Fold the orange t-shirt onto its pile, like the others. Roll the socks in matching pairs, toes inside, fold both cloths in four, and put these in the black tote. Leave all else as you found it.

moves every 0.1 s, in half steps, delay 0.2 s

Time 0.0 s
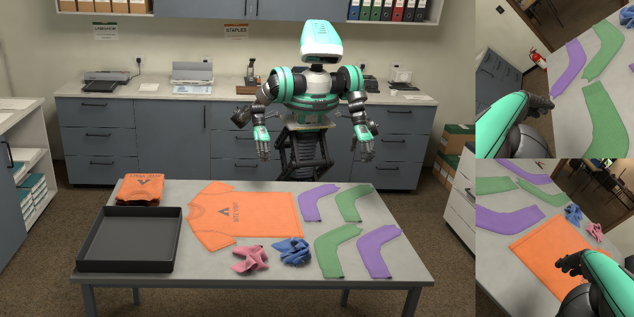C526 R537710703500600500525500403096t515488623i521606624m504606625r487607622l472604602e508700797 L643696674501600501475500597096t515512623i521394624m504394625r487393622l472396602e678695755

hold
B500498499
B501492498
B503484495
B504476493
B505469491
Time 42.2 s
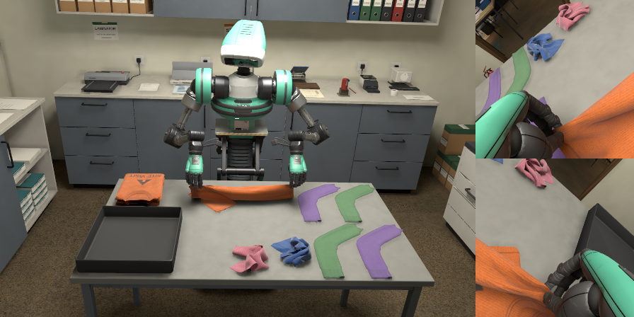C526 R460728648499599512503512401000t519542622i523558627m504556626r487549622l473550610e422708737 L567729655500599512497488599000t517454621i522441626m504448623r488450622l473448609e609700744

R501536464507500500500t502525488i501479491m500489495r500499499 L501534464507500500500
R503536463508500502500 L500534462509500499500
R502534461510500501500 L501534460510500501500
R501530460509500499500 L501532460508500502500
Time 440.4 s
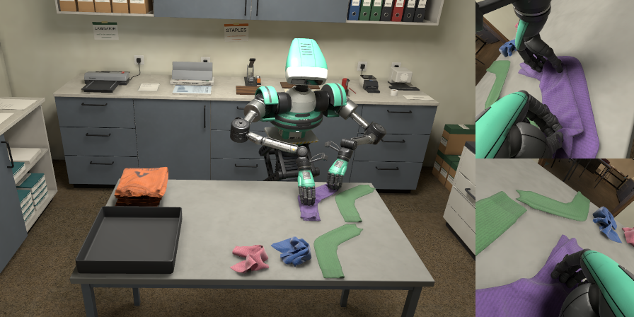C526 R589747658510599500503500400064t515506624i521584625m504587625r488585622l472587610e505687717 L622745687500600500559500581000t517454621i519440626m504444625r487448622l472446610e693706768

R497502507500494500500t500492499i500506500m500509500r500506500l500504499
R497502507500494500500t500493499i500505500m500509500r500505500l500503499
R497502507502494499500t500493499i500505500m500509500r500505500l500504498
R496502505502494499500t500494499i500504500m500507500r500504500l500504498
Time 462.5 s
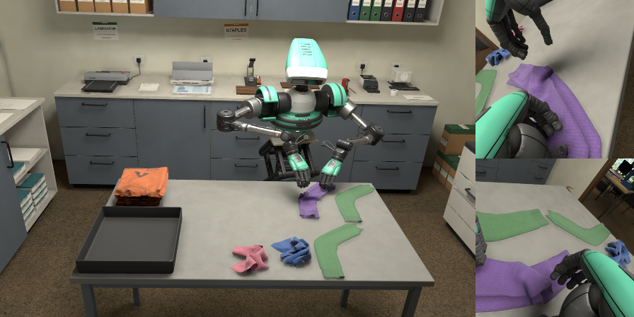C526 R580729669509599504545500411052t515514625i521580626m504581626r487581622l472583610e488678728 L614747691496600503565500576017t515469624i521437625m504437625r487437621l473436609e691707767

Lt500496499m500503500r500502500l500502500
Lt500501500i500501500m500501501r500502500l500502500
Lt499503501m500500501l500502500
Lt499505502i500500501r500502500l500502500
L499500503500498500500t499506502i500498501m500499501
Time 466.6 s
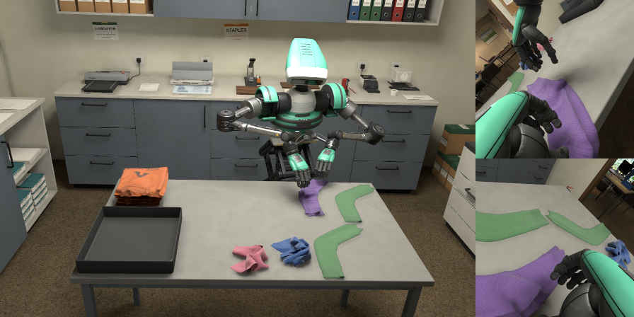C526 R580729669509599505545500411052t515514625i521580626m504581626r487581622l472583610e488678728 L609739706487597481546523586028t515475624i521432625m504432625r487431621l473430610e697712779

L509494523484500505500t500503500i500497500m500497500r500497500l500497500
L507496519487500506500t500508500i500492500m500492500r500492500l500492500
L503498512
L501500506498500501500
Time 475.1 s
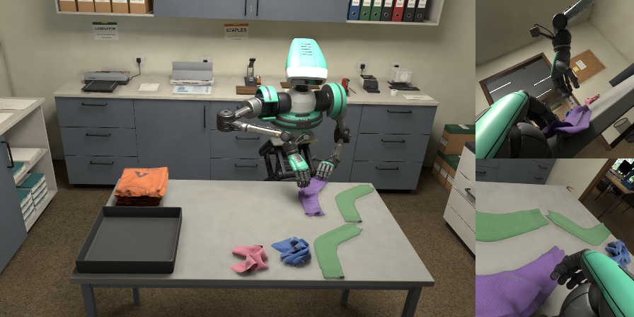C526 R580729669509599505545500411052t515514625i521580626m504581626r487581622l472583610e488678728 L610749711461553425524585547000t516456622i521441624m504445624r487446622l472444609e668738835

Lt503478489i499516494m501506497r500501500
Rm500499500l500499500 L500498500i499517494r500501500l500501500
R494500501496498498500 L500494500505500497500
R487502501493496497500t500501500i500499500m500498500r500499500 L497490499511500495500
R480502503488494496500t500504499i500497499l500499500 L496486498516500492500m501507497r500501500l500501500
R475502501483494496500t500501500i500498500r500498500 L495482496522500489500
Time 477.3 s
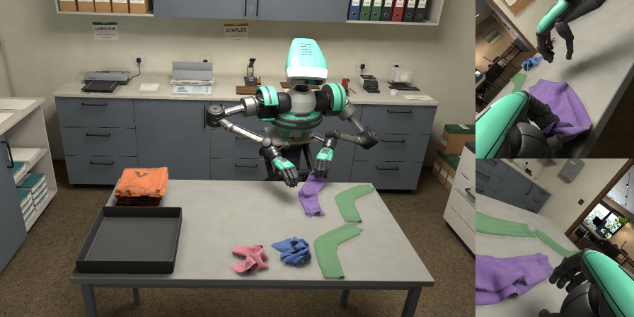C526 R567733669523593470553462424037t515521624i521572625m504574625r487574621l472577609e473679746 L607738705491598483545519587000t516456622i521442625m504446624r487449622l473446609e691720781

R493504500492496495500l500499500 L491496485523500488500
R491506501492498495500r500499500l500499500 L493498485523500488500
R491506501492496495500m500499500 L493500485523500488500
R492504502492496495500t500501499i500499499r500499500 L492500486525500487500
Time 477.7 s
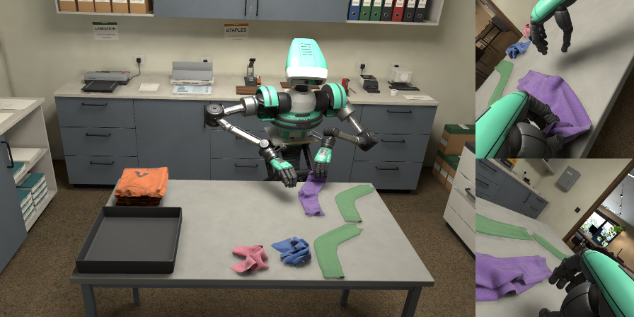C526 R566734668527590465554456428036t515521625i521572626m504573625r487573621l472576609e472679749 L605737703500600501546499589000t516456622i521442625m504446624r487449622l473446609e685717769

R493504500492496495500 L491500485525500487500
R494506501493496493500m500499500r500499500l501499500 L492502484523500488500
R494506501493496493500 L492504484523500488500
R492506502494496494500t500501500i500499500r500499500l500499500 L492504484523500488500e465472463
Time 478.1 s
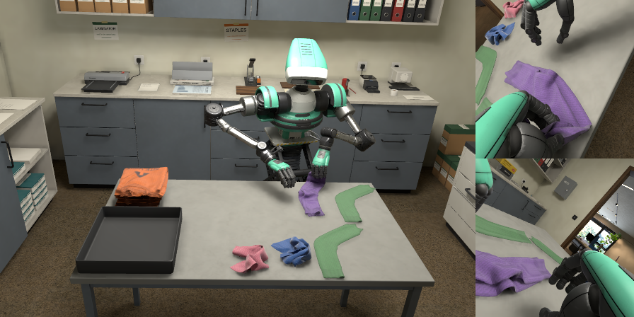C526 R564735668532586460554449433034t515522624i521571625m504572625r488572621l472575609e471679751 L604738700511597521544476586000t516456622i521442625m504446624r487449622l473446609e675712757

R493504500492496495500t500503500l500499500 L491506485523500488500e467464462
R493506500492496495500t500500501m500499500 L492508486523500488500e468458463
R494506501494496494500t500501500l500499500 L491508485523502488500e466456464
R494506501494496494500t500506499i500497500m500497500 L492508484523500488500e463456466
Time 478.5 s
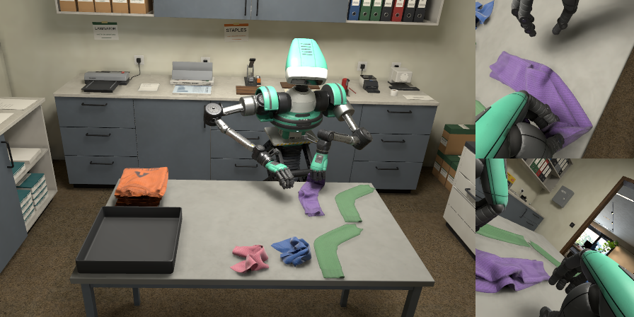C526 R563736668536583457554444437032t515524624i521570625m504571625r488571621l472574609e470680752 L603739697518591536542460581000t516456622i521442625m504446624r487449622l473446609e669707751

R494506501494498494500t499500500i501500500m499500500 L494508487517500490500e466468476
R497502502495498496500t500499500 L496504490512500493500
R501500502i500501500m500501500 L498502497
L500500500502500499500
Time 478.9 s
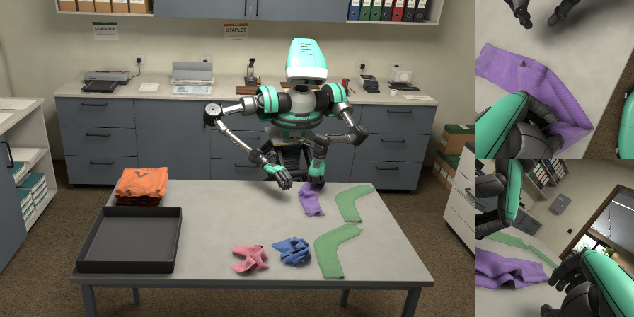C526 R562737668541579454553439441030t515525624i521570625m504570625r488571621l472573609e470680754 L601740695526582550538443573000t516456622i521442625m504446624r487449622l473446609e660698744

Rt500499500
hold
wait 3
R497498499
hold
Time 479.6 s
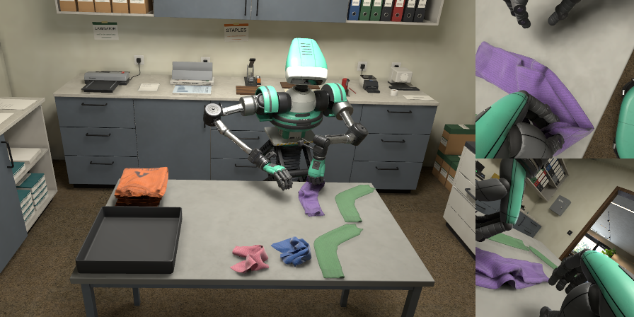C526 R562737669541579454553439441032t515523624i521570625m504570625r488571621l472573609e470680753 L601740695527582551537443573000t516456622i521442625m504446624r487449622l473446609e660698744

R500498500
hold
hold
R502500508502496503500t500501500m500499500r500499500l500499500
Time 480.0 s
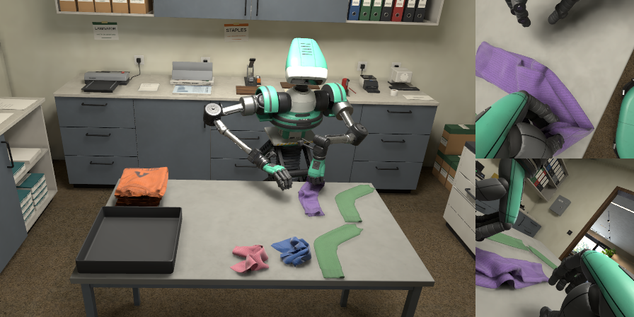C526 R562737668541579454553439441032t515523624i521570625m504570625r488571621l472573609e470680754 L601740695526582551537443573000t516456622i521442625m504446624r487449622l473446609e660698744

R504500514506492506500t500506499i500498499m500498499r500497500l500498500
R506500517508490509500t500501500i500501500m500499500
R508500521508490509500t500507499i500497500m500498500
R510498520508488509500t500499501i500500501r500498500l500498500
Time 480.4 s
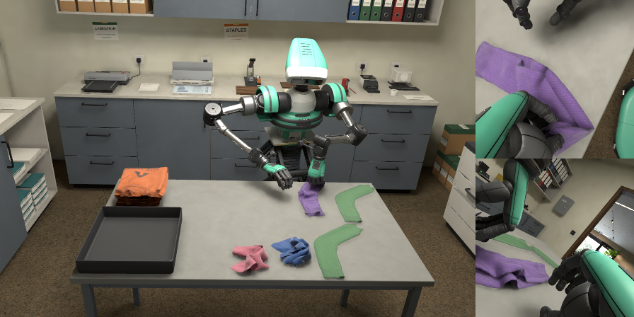C526 R562737670541581457556441442029t515525624i521569625m504569625r488570621l472572609e469680754 L602740695526582551537443573000t516456622i521442625m504446624r487449622l473446609e660698744

R508498516507490507500t500501500m500499500r500499500
R507498515505490509500t501508498i500496499m500497499
R504498514505492509500t500501500i500498500m500499500
R505498511507492507500t500506499i500496499m500498500
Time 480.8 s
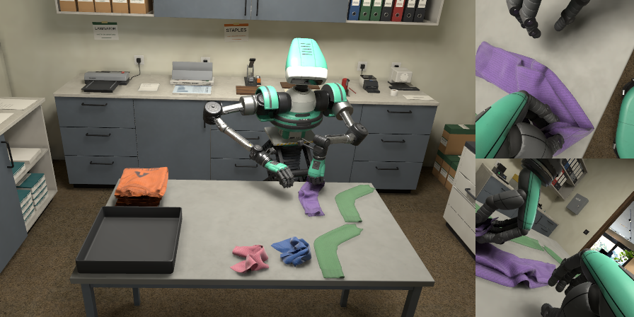C526 R564737674538585464563448443026t515527624i521569625m504568625r488567621l472570609e469678754 L602740695526582551537443573000t516456622i521442625m504446624r487449622l473446609e660698744

R506500513507492507500t499495501i500502500m500501500r500499500l500498500
R509500518508488509500t500502500i500499500m500499500
R509500523509486511500t500497501i500500501r500498500
R510498520508488509500t500500501i500501500m499500500
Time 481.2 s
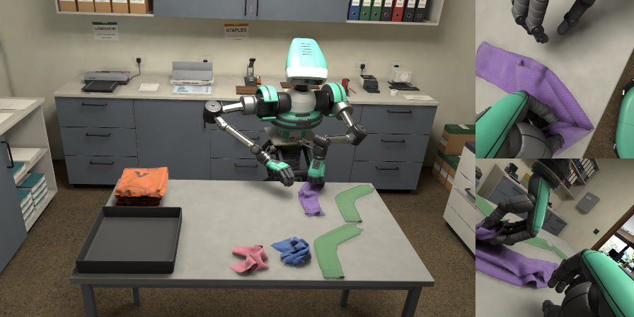C526 R565737678535589471570455445020t515531623i521566625m504566625r488567621l472568610e469676753 L602740695526582551537443573000t516456622i521442625m504446624r487449622l473446609e660698744

R508498516507490507500t500498500i500500501m500500501
R505498511t500499500i500499500m500499500
Rm500499500
R501500502
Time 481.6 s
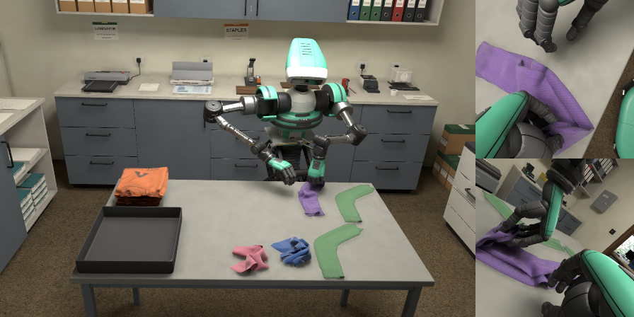C526 R566737682532592479577462449021t515530624i521566625m504566625r488565621l472568610e470676753 L602740695526582551537443573000t516456622i521442625m504446624r487449622l473446609e660698744

hold
hold
L502500503
L502500508502500499500e506492499
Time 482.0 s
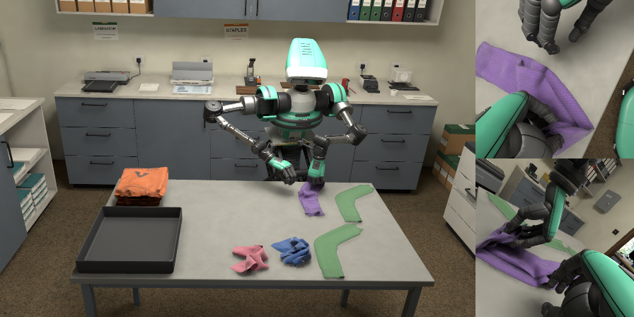C526 R567737682532593480577462449020t515529624i521565625m504565625r488565621l472568610e470676753 L601740695526582551537443573000t516456622i521442625m504446624r487449622l473446609e660698744

L505502511503500498500e511488498
L507502512505500497500e509490499
L508504514506500499500e507496500
L506504510506500499500
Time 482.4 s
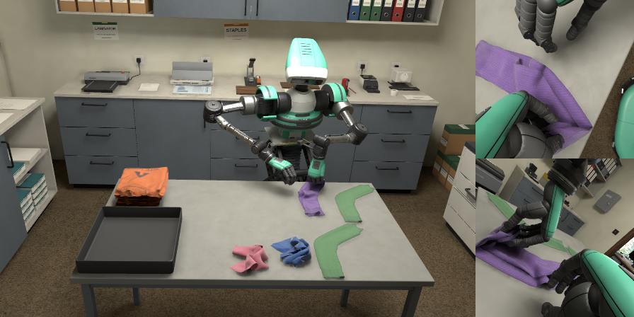C526 R567737682532593480577462449020t515529624i521565625m504565625r488565621l472568610e470676753 L602741696527581552537442572000t516456622i521442625m504446624r487449622l473446609e661697744

L504508510
L504510510503500498500
L505512509503500498500
L504512507503500498500
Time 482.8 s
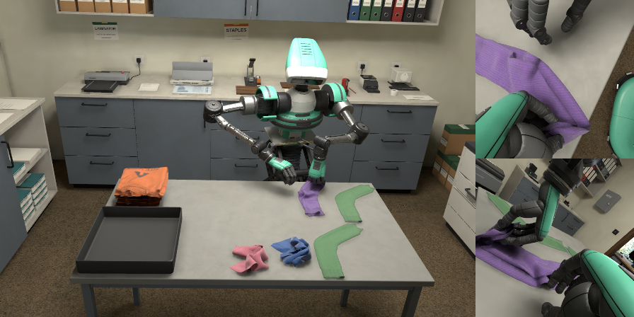C526 R567737682532593480577462449020t515529624i521565625m504565625r488565621l472568610e470676753 L603742699528579555536438570000t516456622i521442625m504446624r487449622l473446609e662697744

L503512505503500498500
L499510503
hold
hold
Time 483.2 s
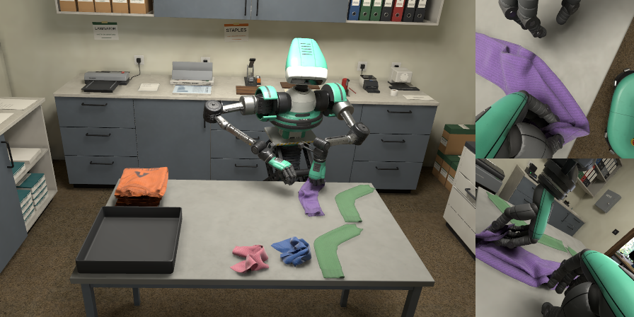C526 R567737682532593480577462449020t515529624i521565625m504565625r488565621l472568610e470676753 L604744700529577557535436568000t516456622i521442625m504446624r487449622l473446609e662698745

hold
L500498500489500505500t502479490i499515494
L500496500480500510500t500490496i499509497m500502499r500497500l500497500
L501496502477500512500t499503501i499503499m500498500r500494500l500494500
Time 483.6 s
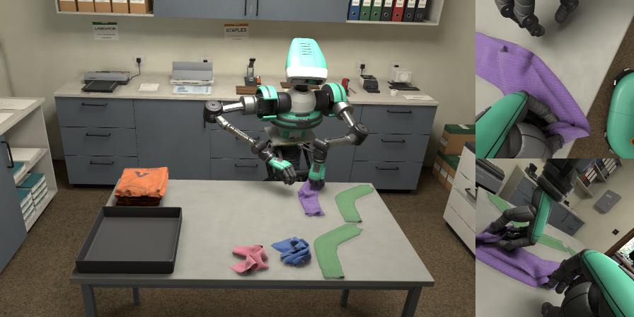C526 R567737682532593480577462449020t515529624i521565625m504565625r488565621l472568610e470676753 L604745700529579555536438570000t517456622i522442625m504446624r487449622l473446609e663698745

L502498499478500511500t498509502i499499500m500495501r500493500l500494500
L499500498481500511500t498510502l500495500
L499498498481500511500t499510502i500498500m500496501r500496500l500496500
L499498498478498511500t500505501i500498500l500497500
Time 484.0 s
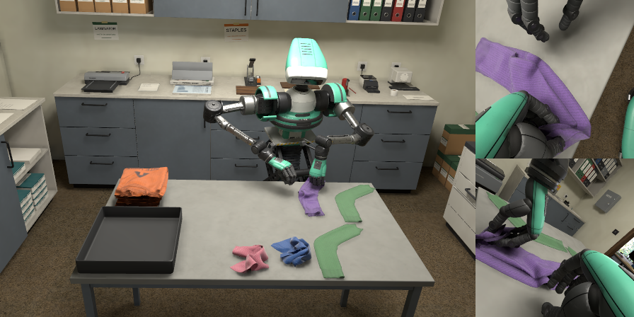C526 R567737682532593479577462449020t515529624i521565625m504565625r488565621l472568610e470676753 L604745699522588543540452578004t515462623i521442625m504443625r487442621l473441609e669700748

L499500498477498512500i500497500m500497500r500497500l500497500
L499500498477500512500r500497500l500497500
L499500498478500511500t500501500i500498500m500498500
L499502498482500509500t500502500i500497500m500497500r500497500l500497500
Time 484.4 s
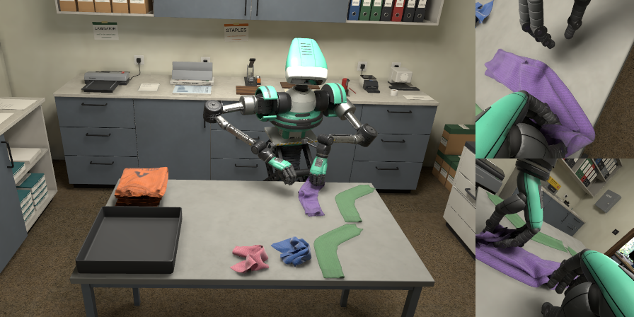C526 R567737682532593480577462449020t515529624i521565625m504565625r488565621l472568610e470676753 L603745698514595528543469585014t515468625i521439625m504439625r487439621l473437609e675703752

L498502497484500508500i500498500m500498500r500498500l500498500
L498502497488500507500t500504500i500495500m500496500r500496500l500496500
L498500497490500506500t500502500i500498500m500499500r500499500l500499500
L499498494491500505500t500506500i500495500m500495500r500495500l500495500
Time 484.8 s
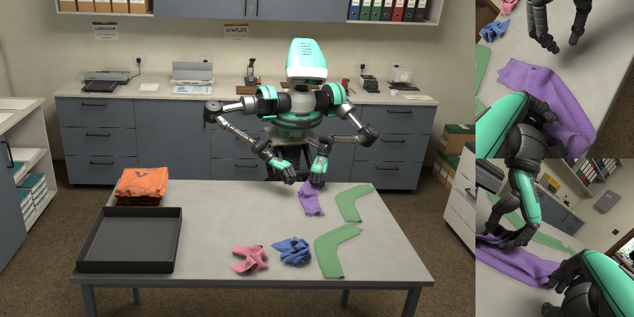C526 R567737682532593480577462449020t515529624i521565625m504565625r488565621l472568610e470676753 L603746697508599515545483588019t515470625i521436625m504436625r487435621l473433609e680706757

L497500495493500504500t501502500i500499500m500498500r500498500l500498500
L497500495492500502500t501506500i500494500m500493500r500493500l500494500
L498500497494500501500m500495500r500495500
Ll500496500
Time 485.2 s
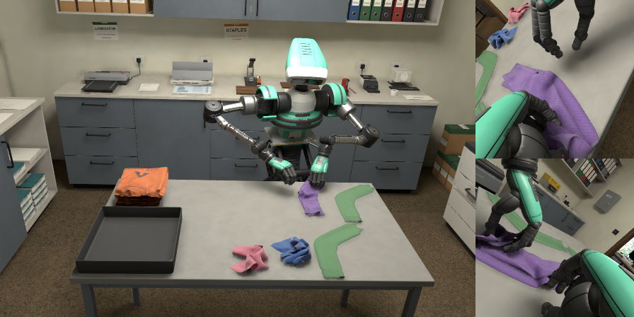C526 R567737682532593480577462449020t515529624i521565625m504565625r488565621l472568610e470676753 L602746695504600508545491589029t515475625i521432625m504431625r487430622l472429609e682707759

hold
hold
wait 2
L499498498493500504500t500503500i500497500m500498500r500498500l500497500
L499496498486500508500t500502500i500498500m500499500r500499500l500498500
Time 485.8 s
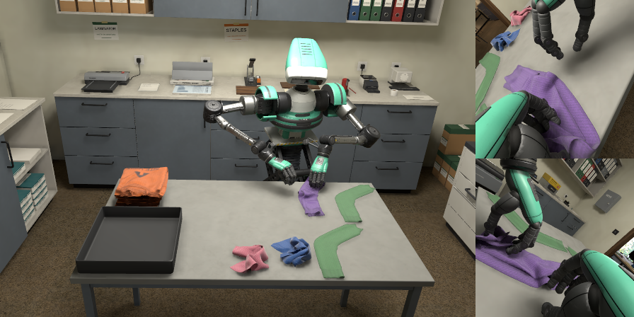C526 R567737682532593480577462449020t515529624i521565625m504565625r488565621l472568610e470676753 L602746695504600507546492589036t515479625i521428625m504427625r487427622l472425609e682707759

L499496498484500508500t500505500i500495500m500496500r500496500l500496500
L499494498485500507500t500502500i500499500m500498500r500499500l500499500e517502516
L501494502480500510500t500502500i500498500m500497500r500497500l500498500
L503492505475500513500
